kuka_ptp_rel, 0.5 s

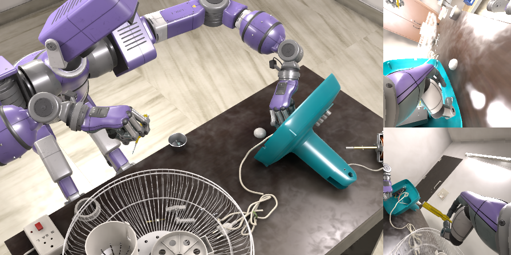R joints 143 53 -72 128 -116 48 -135, 518 -11 292, 48 39 -78, 52 60 61, 2, tips 19 34 106, 19 56 107, 6 45 63, -10 43 55. L joints -8 94 36 78 -39 57 66, 531 487 17, 48 8 -87, -22 98 -4, 18, tips 17 -24 106, 17 -70 108, 7 -44 74, -10 -40 66. Torso joints 213. Camera 1203 -369 1143, -55 40 -73, 61 79 -3

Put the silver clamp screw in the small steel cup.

R: PTP_REL {A1 0.04, A2 -0.02, A3 0.02, A4 0.05, A5 -0.02, A6 0.06, A7 0.07}
R: GRIP(0.6)
L: PTP_REL {A1 -4.67, A2 9.79, A3 -2.71, A4 -10.25, A5 5.78, A6 7.73, A7 9.49}
L: GRIP(17.9)
